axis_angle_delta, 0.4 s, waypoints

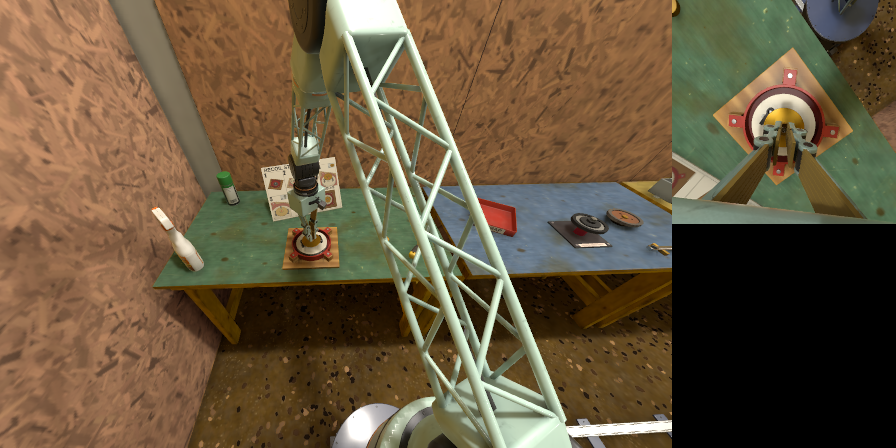R 746 282 84, 0 1 -100, -68 73 0, 9. Camera 62 206 794, 73 -4 -69, -5 -100 0

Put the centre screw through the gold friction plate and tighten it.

position: 0.0 0.0 -0.1; rotation: -0.04 0.01 -1.00 10.6; gripper: 2.4
